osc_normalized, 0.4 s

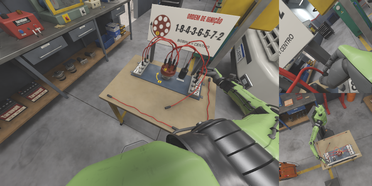R 480 -622 118, 77 61 -20, 61 -79 -6, 5, tips 16 33 124, 17 62 125, 7 45 63, -10 43 56. Base. Head -18 56. Camera 117 -22 599, 53 -17 -83, -31 -95 0

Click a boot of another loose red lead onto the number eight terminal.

[0.000, 0.000, 0.000, 0.000, 0.000, 0.000, 0.96, -0.004, 0.019, 0.006, -0.008, -0.013, 0.004, -0.006, -0.006, 0.062, 0.000, -0.012, 0.055, 0.000, 0.000, 0.000, 0.000, 0.000]
